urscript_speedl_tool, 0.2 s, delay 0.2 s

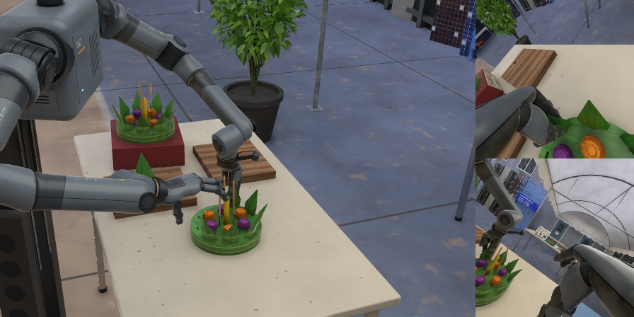R -73 766 1202, 39 86 33, 78 -50 39, 96, tips 17 -13 122, 29 106 123, 6 107 125, -18 107 121. L 15 960 1567, -2 96 -27, -12 -27 -95, 3, tips 17 -35 123, 24 -54 126, 6 -55 124, -14 -43 56. Base. Camera 1038, 1 47 88, 100 -3 0

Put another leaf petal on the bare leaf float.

speedl(in_tool([0.000, 0.000, 0.000, 0.00, 0.00, 0.00]), a=5) # right
rq_move(0) # right
set_thumb([0.000, 0.000, 0.000]) # right
set_index([0.000, 0.000, 0.000]) # right
set_middle([0.000, 0.000, 0.000]) # right
set_ring([0.000, 0.000, 0.000]) # right
speedl(in_tool([0.000, 0.000, 0.000, 0.00, 0.00, 0.00]), a=5) # left
rq_move(255) # left
set_thumb([0.000, 0.000, 0.000]) # left
set_index([0.000, 0.000, 0.000]) # left
set_middle([0.000, 0.000, 0.000]) # left
set_ring([0.000, 0.000, 0.000]) # left
set_base([0.000, 0.000, 0.00])
